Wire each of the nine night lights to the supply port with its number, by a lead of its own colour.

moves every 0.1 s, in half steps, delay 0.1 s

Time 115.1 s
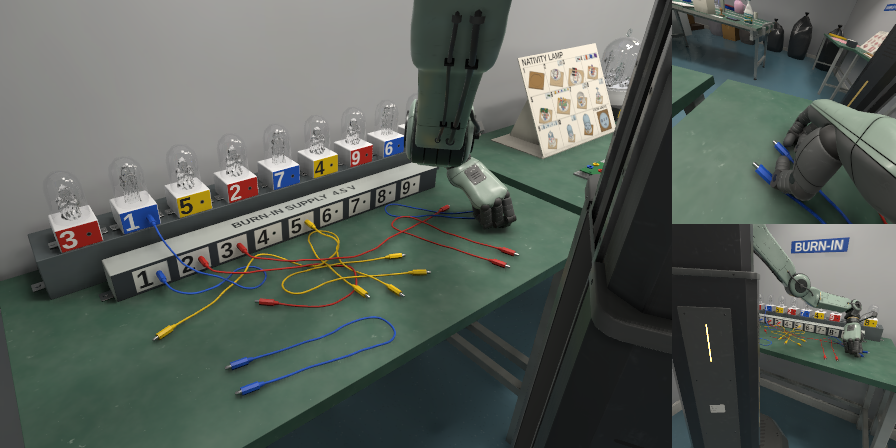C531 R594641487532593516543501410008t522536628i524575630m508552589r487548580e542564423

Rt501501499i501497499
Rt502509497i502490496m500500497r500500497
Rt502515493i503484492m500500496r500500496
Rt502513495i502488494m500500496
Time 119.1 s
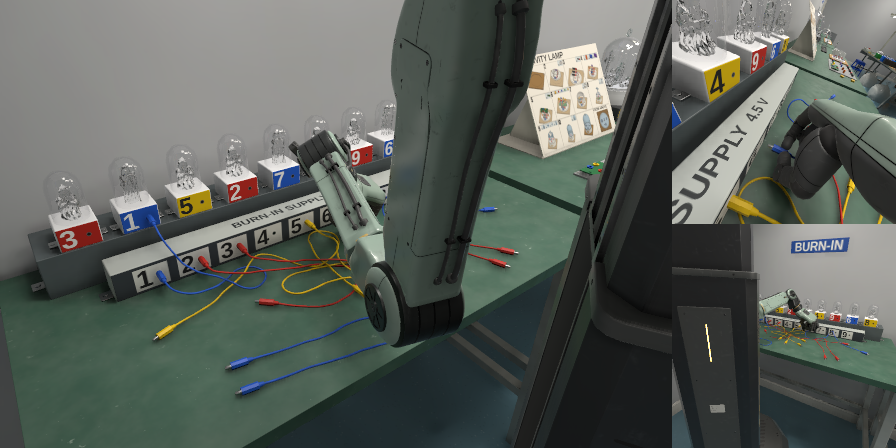C531 R509635474483595524582500558000t522543628i525567630m508554576r486552567e526594359

Rt501506497i501492495
hold
Rr500499500
hold
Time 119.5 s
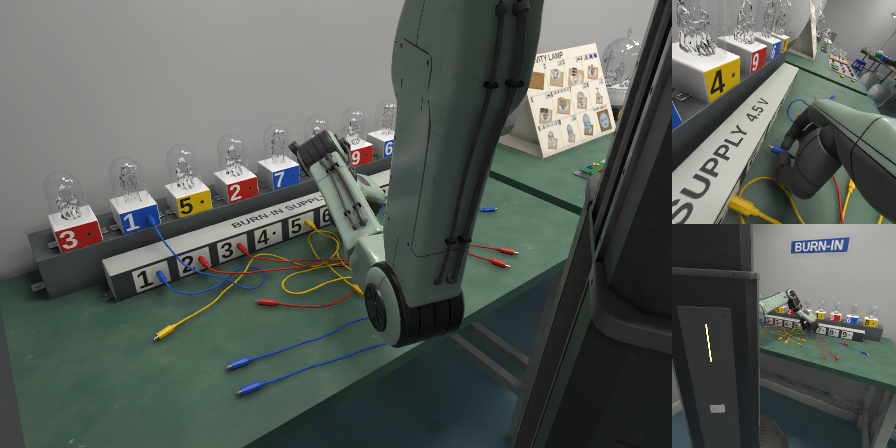C531 R509634474483595524582500558000t522543628i525567630m508554575r486553566e526594359

hold
hold
R496500507498500499500
R491500513496500495500
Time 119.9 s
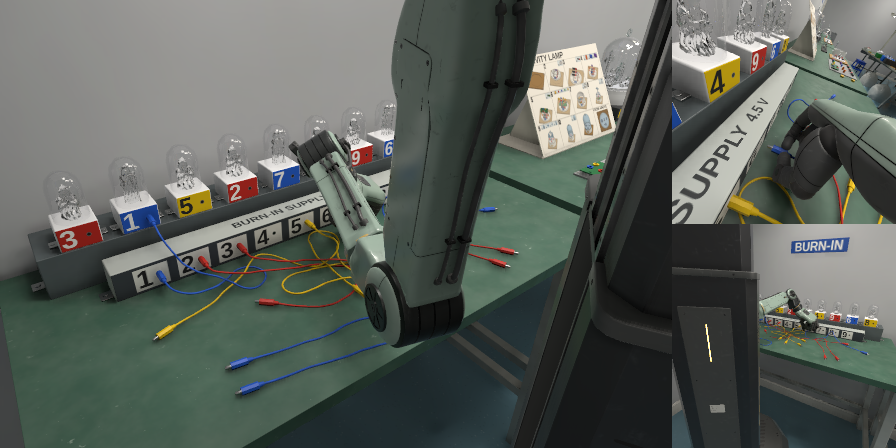C531 R509634474483595524582500558000t522542628i525567630m508554575r486552567e526594360

R490500515
R491500511498502499500
R493498507500506500500
R493498507500506500500
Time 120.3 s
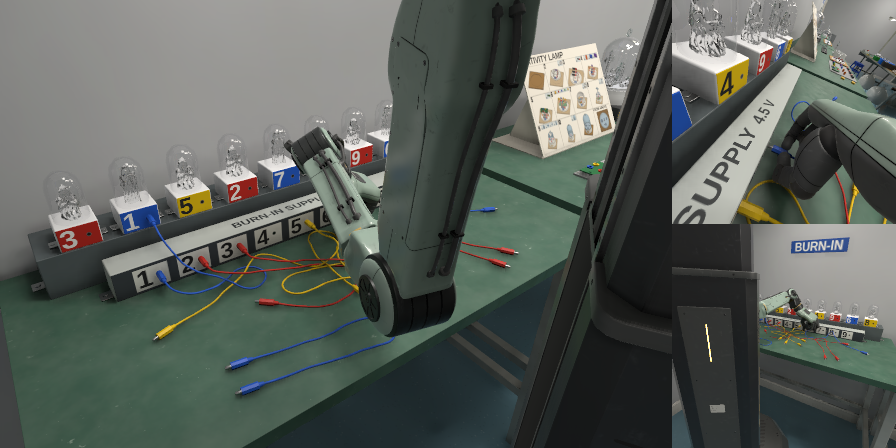C531 R507635476485596522582500557000t522542628i525567630m508554575r486552567e525593363

Rt502509496i502491494m500500501r500500501
R497500505t502511495i502489493
Rt503513494i503487492
Rt503515493i503486491
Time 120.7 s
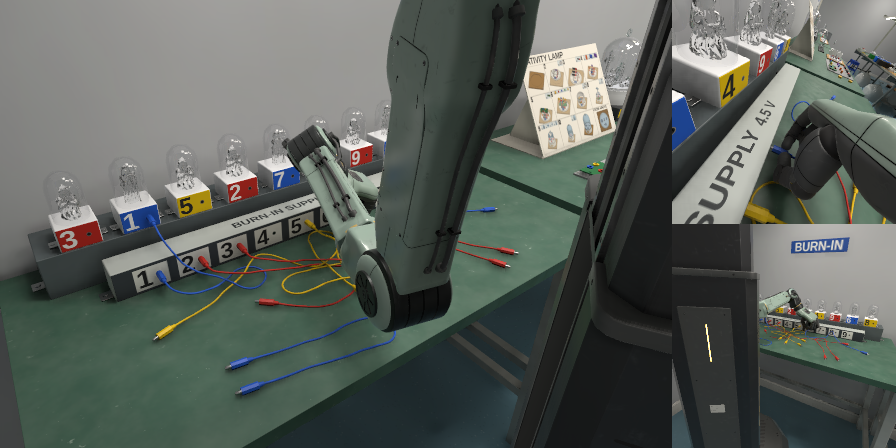C531 R507634477486596523584500555000t522542628i525567630m508554575r486552567e524593365

Rt504520489i504482487
Rt504522488i505480486
Rt504523488i505478485
R496500507500502500500t504523487
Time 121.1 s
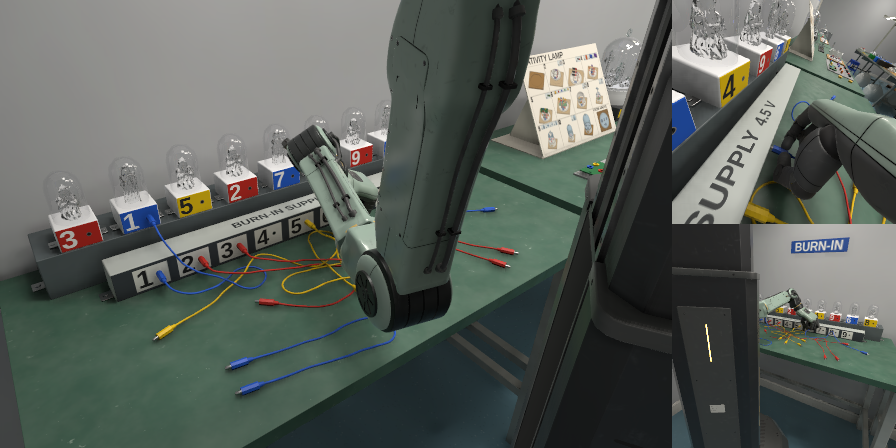C531 R507634477486596523584500555000t522543628i525567630m508554576r486552567e524593365

R494500510
R491500513500502500500
R490500515
R490500515498502499500
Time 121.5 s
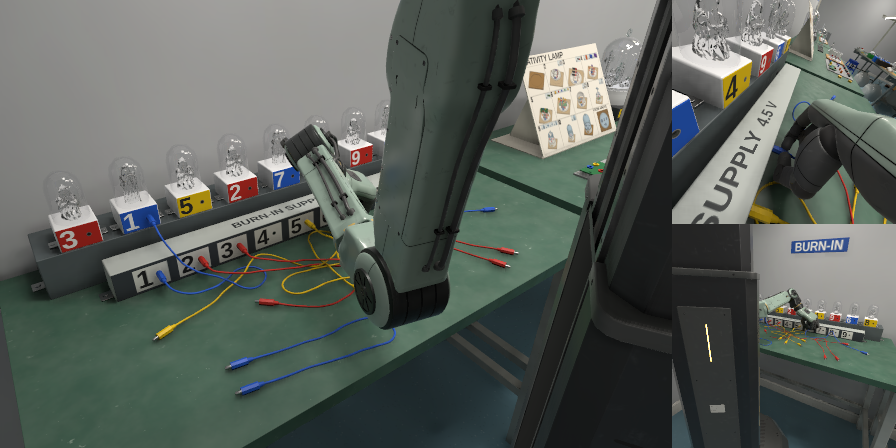C531 R506634478486596523584499554000t521543628i525567631m508554576r486552567e523593367

R489498517
R487498516
R489496514
R489496514
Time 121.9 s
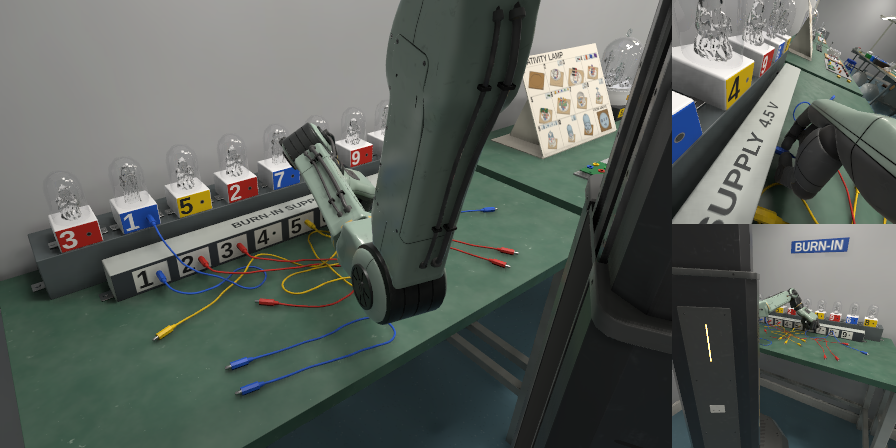C531 R506634478487597522585499553000t520544628i525567631m508554576r486552567e522592368

hold
hold
R495498508
R501500503t505517491i504483489
Rt501506497i501494497
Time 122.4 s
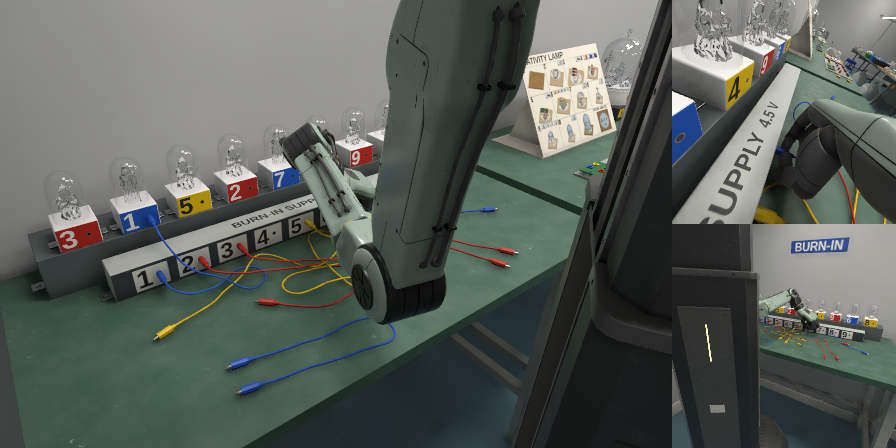C531 R506634478487597522585500553000t520544628i525567631m508554576r486552567e523593367

Rt499500500i500501500
Rt500499500
Rt500499500i500501500
Rt501499500i500501500
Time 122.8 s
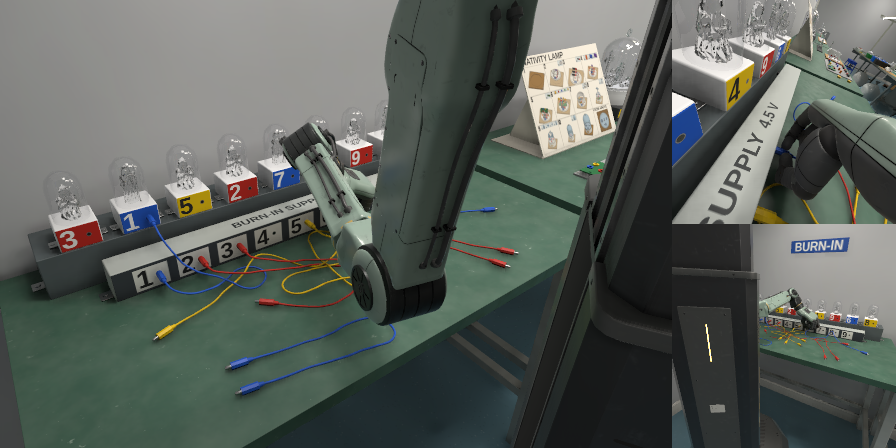C531 R506634478487597522585499553000t519542628i524568631m508554576r486552567e523593367

R500502500t501497500i500503500
Rt501492501i499509499m500499504r500499503
Rt502490500i499510499m500498508r500499506
Rt502494501i499506500m500498509r500499506
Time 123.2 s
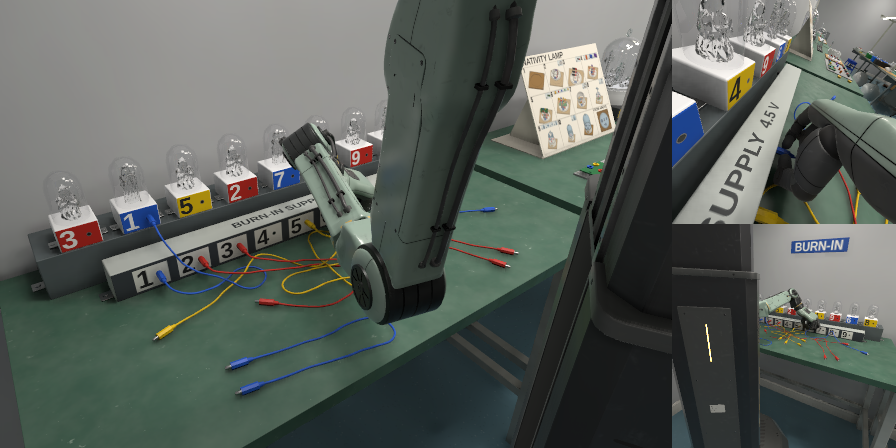C531 R506634479487597522585499553006t520539628i524572631m508554577r486551568e523593367

R501498498t501500500m499500507r500499506
R505490492m499500505r500499505
R510480485t500501500m500500504r500498505
R517476478
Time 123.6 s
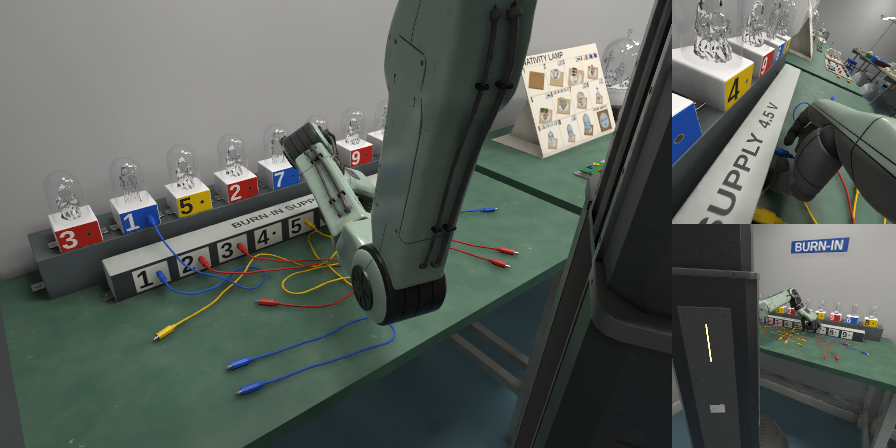C531 R506633477487597522585499553012t522534628i523579631m508552588r487549577e523593366

R521478471
R520484472
R516488479
R509494487
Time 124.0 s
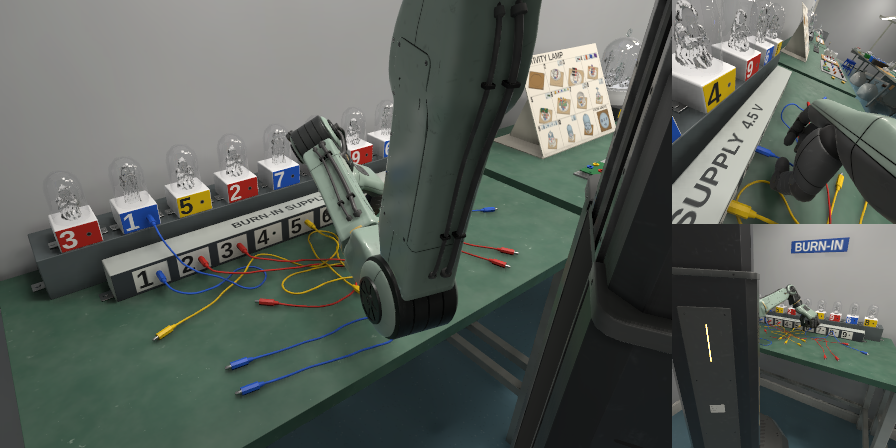C531 R510629472486597522585499553012t522534629i523579631m508552589r487548579e525593361

R502498497
hold
hold
R516496505500512500500
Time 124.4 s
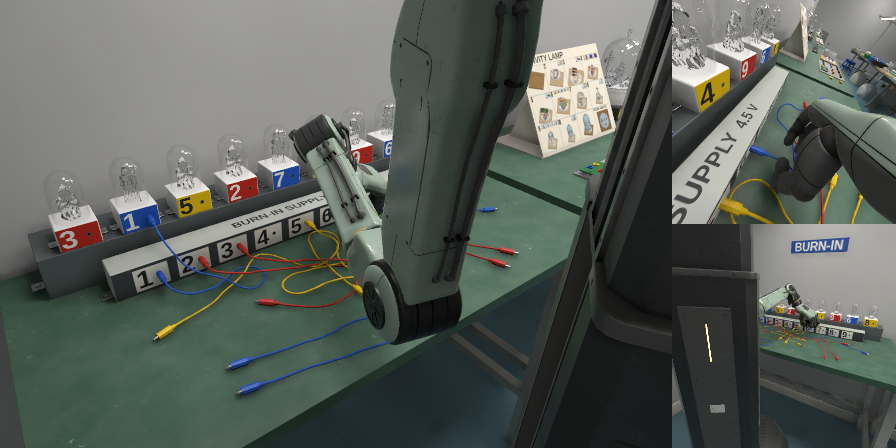C531 R511628471487597522585499553012t522534629i523579631m508552589r487548579e526593360

R532492509502524501500
R552490515503536502500
R571490519504550500500
R582492524504560500500
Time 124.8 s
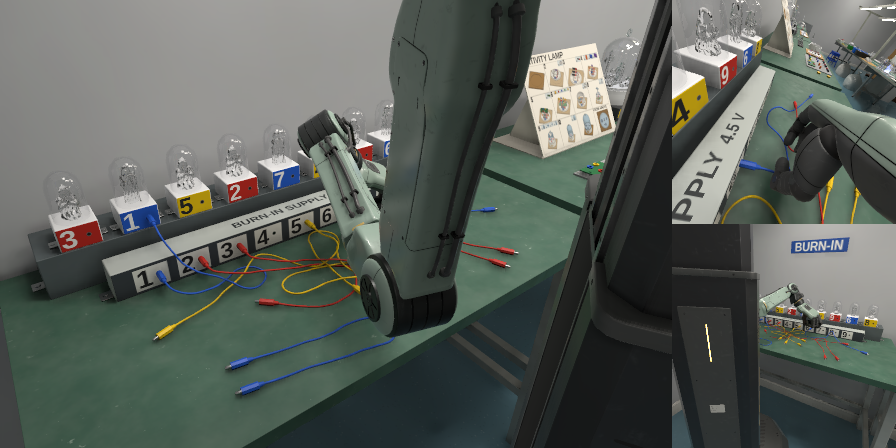C531 R518627473490596526592500538012t522534629i523579631m508552589r487548579e525593363

R587496527504564500500
R589502529506564499500
R589510529507564497500
R584516525507562497500
